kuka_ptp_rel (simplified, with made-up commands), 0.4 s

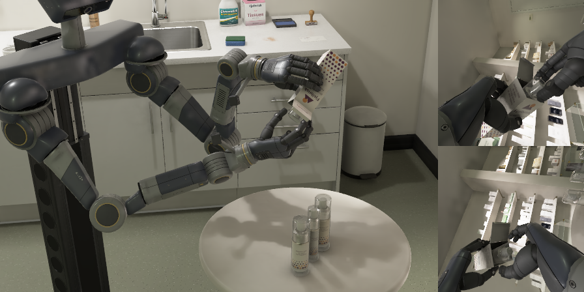R joints -20 48 -35 63 66 18 68, 600 220 1219, 14 81 57, 99 -17 -1, 64, tips 15 8 124, 24 86 126, 6 87 125, -10 40 67, -22 39 60. L joints 23 53 -17 111 8 -69 -35, 610 285 1278, 78 49 -40, -63 53 -57, 49, tips 15 -13 124, 21 -76 125, 4 -77 125, -13 -77 122, -27 -82 109. Torso joints 601. Camera 1377 -987 1879, -58 68 -46, 77 64 -3

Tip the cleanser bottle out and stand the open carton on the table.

R: PTP_REL {A1 0.20, A2 0.83, A3 -2.26, A4 -2.01, A5 -1.84, A6 3.42, A7 4.64}
R: GRIP(63.9)
L: PTP_REL {A1 0.04, A2 -0.10, A3 -0.86, A4 0.22, A5 -0.79, A6 0.62, A7 -1.18}
L: GRIP(34.3)
